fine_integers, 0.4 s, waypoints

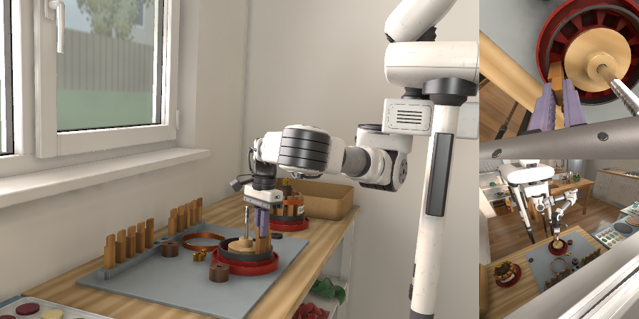R 540 24 123, 0 0 -100, 87 -50 0, 11. Base. Camera 147 1206 494, 36 -92 -14, -93 -37 5
54008,2429,12347,-27176,-15759,-57,1081,0,0,0

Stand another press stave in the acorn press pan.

54007,2428,12347,-27180,-15767,-64,2781,0,0,0
